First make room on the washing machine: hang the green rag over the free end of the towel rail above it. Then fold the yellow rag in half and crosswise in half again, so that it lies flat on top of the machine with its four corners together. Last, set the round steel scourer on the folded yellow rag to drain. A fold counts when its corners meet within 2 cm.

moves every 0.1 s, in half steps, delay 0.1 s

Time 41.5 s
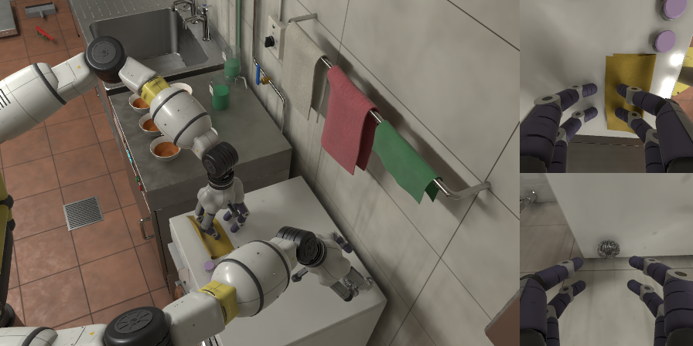C547 R585819443559577525461500592098t529438735i529562735m471561735r471439735e453726342 L481842501500600500412500452040t529533735i529468735m471468734r471533735e392717565

L502504500t500498500
hold
L500502500r500501500
L494486497
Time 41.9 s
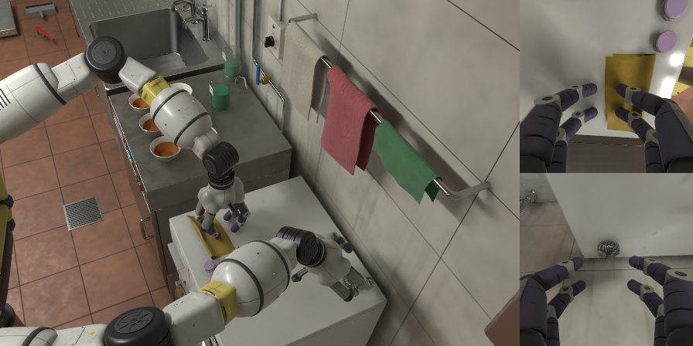C547 R585819443559577525461500592098t529438735i529562735m471561735r471439735e453726342 L481842501499600500412500452038t529531735i529468735m471468734r471533735e392717565

L483468491r500500501
L454458474r500499500
L429464462500494500500r500498499e474450510
L448480473500460500500e483454495
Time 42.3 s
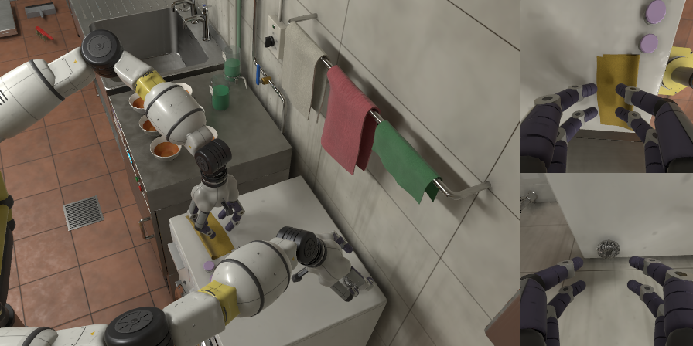C547 R585819443559577525461500592098t529438735i529562735m471561735r471439735e453726342 L473835496501600500413501450038t529531735i529468735m471468734r471533735e388709567

L481492491500422502500e492466486
L500500500497404504500e502476478
L502500500497400504500
L500500498498400502500e500470474
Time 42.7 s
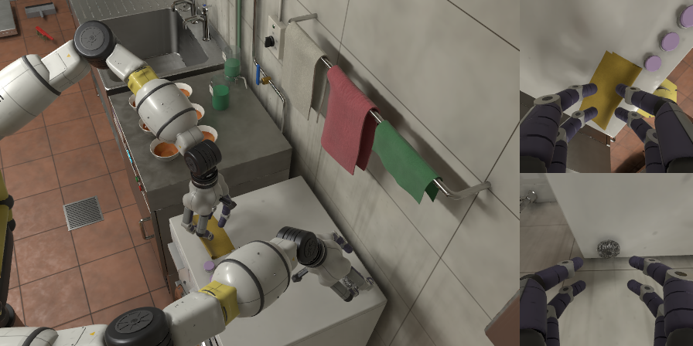C547 R585819443559577525461500592098t529438735i529562735m471561735r471439735e453726342 L470834495501600500454501411038t529531735i529468735m471468734r471532734e387703565

L502498500500404500500
L500500502500402500500
L500500500500406500500e497468469
L500500500500442500500
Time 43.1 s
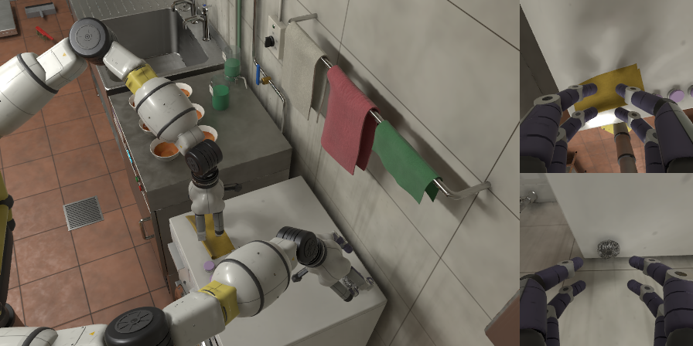C547 R585819443559577525461500592098t529438735i529562735m471561735r471438735e453727342 L470834495500600500534500406038t529531735i529468735m471468734r471532734e386695557

hold
hold
L500500502500502500500
L498500500500508500500t500494500i500505500m500505500r500495500
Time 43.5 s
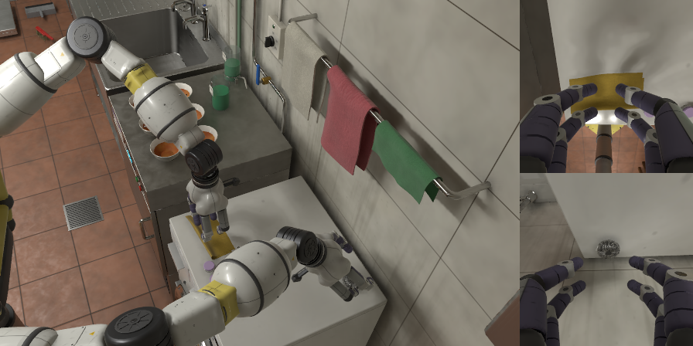C547 R585819443559577525461500592098t529438735i529562735m471561735r471439735e453726342 L470834495500600500543500409038t529531735i529468735m471468734r471532734e386694556

L498500498500542500500e504554547
L500500500500576500500i500505500m500505500e507580568
L501504506500592500500t500497499i500503499r500498499
L502500500500596500500t500500499i500502500m500502500r500498500
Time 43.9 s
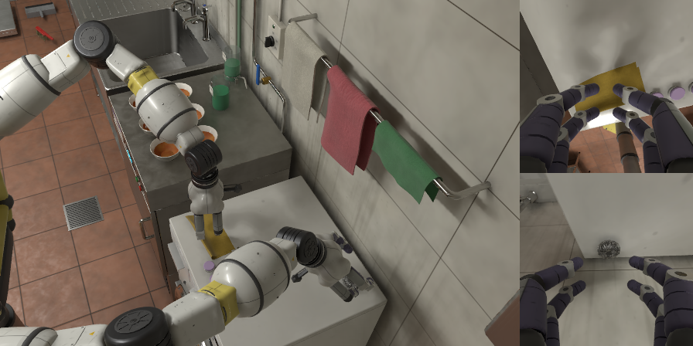C547 R585819443559577525461500592098t529438735i529562735m471561735r471439735e453726341 L470834495500600500505500400027t529525735i529473735m471473734r471527734e387703564

R498500498 L499500496500596500500t500501500i500501500e503532519
L502502500500596500500
L502504502500596500500
R500500500 L504502503500588500500e502526512
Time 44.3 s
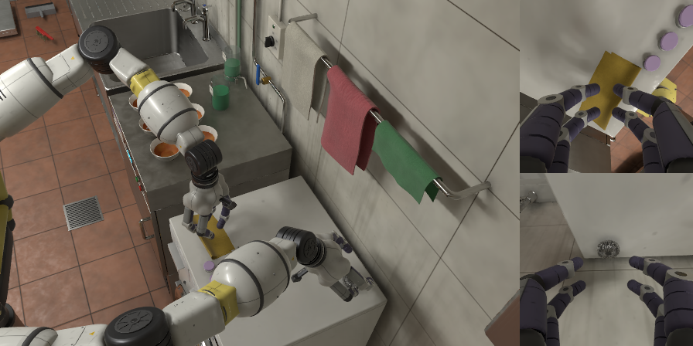C547 R585819443559577525461500592098t529438735i529562735m471561735r471438735e453726342 L470834495501600500430500429027t529526735i529474734m471474734r471526734e387713570

R500498500 L519512509500554500500
L534522516
L528530515
L513530508500498500500
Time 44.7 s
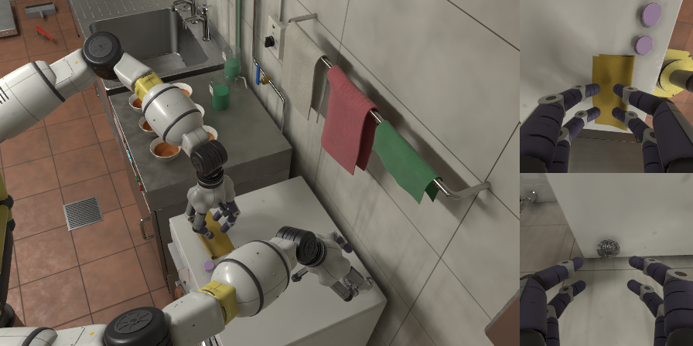C547 R585819443559577525461500592098t529438735i529562735m471561735r471438735e453726342 L475837497500600500415500448026t529526735i529474734m471474734r471526734e389717570

L500526500
L496524497
L498516498
hold
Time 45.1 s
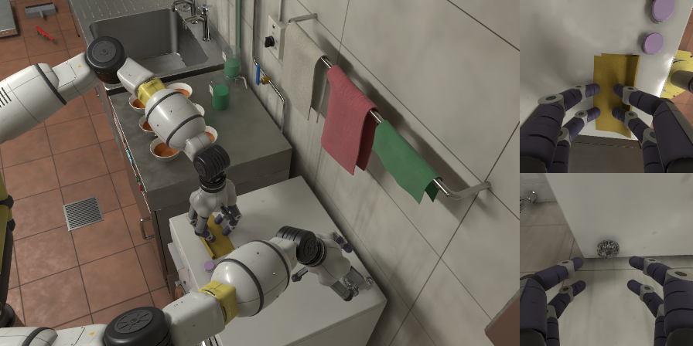C547 R585819443559577525461500592098t529438735i529562735m471561735r471438735e453726342 L475843497500600500415500448026t529526734i529475734m471474734r471525734e390721570

L500506500
hold
Lr500501501
Lt500495500i500504500m500505500r500496500
L498506500
L498506498t500495500i500504500m500505500r500496500
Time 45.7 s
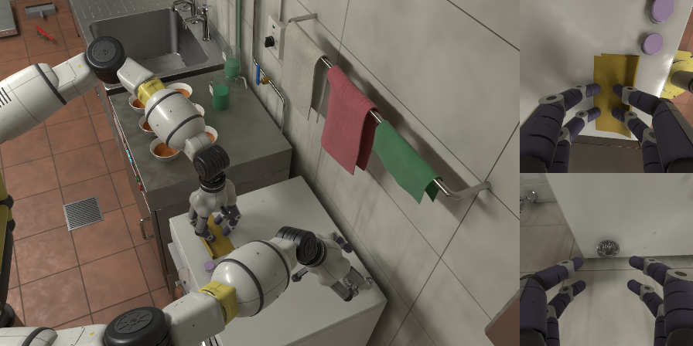C547 R585819443559577525461500592098t529438735i529562735m471561735r471438735e453727342 L475843497500600500415500448020t529522734i529477734m471478734r471523734e390721570

L496506497t500499500i500501500m500501500r500501500
L496506497t500491497i500513495m500513495r500488496
L494506497t500483493i500526489m500525489r500476490
Lt500481491i500528487m500528487r500472488
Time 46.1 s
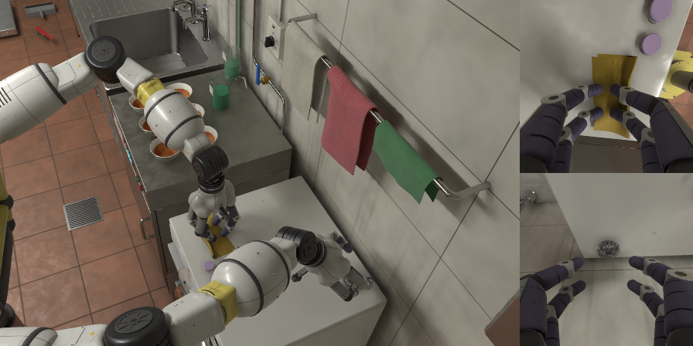C547 R585819443559577525461500592098t529438735i529562735m471561735r471438735e453727342 L474843497500600500415500448000t529512731i529489730m471489730r471512731e390720570

L498500500t500489496i500515494m500517493r500483493
L500498500500500502500t500494498i500508498m500509497r500491497
L504498503494500513500t500497500i500504500m500504499r500495499e510514491
L507496505486500524500t500508503i500490504m500488505r500509504
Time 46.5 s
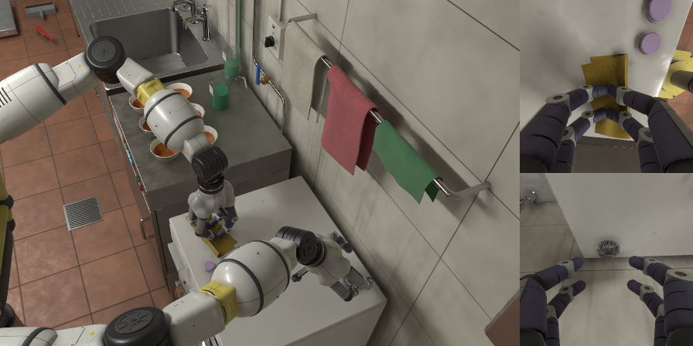C547 R584818443559577525461500592098t529438735i529562735m471561735r471438735e453727342 L474843497497600498415496448000t529512732i529491730m471491730r471511731e391721570

L509496506481500529500i500490504m500488505r500508504
L507500505483500528500m500492503
hold
R500500498 Lm500497501
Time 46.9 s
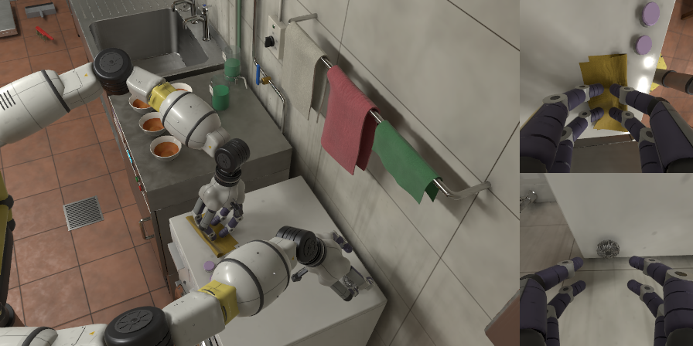C547 R585819443559577525461500592098t529438735i529562735m471561735r471438735e453726342 L475842497479597487417475449012t529519734i529482734m471483734r471519735e395731567

hold
L500500500500500500500
Li500499501m500497502
Lm500497502
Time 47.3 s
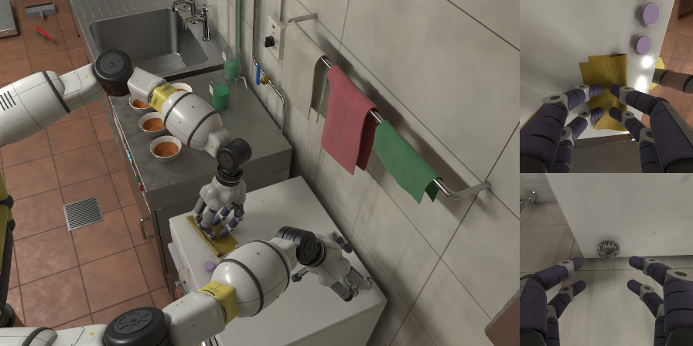C547 R585819443559577525461500592098t529438735i529562735m471561735r471438735e453726342 L475842497479597487417476449012t529519734i529481734m471482734r471519735e395730567

hold
Lm500496501
Lt500506500i500493500m500491501r500506500
L496504497500500498500t500518500i500479500m500476500r500518500
L492504497503500494500t500520500i500471499m500469500r500521500
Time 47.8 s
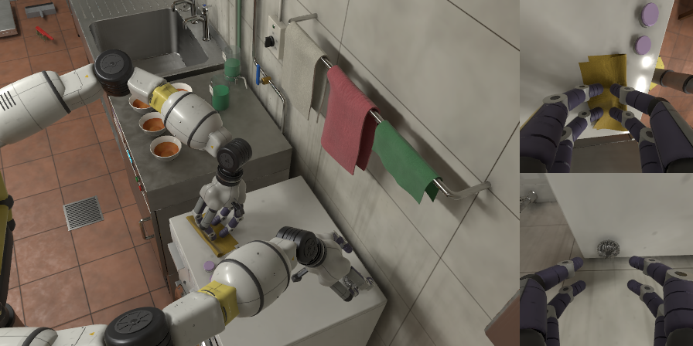C547 R585819443559577525461500592098t529438735i529562735m471561735r471438735e453726342 L475842497479597487417476449019t529523734i529478734m471479734r471522735e394730567

L492506497503500492500i500473500m500470500
L492508497505500493500t500507500i500479500m500476501
L492510497503500494500t500502500i500487501m500483502
L492510499503500494500
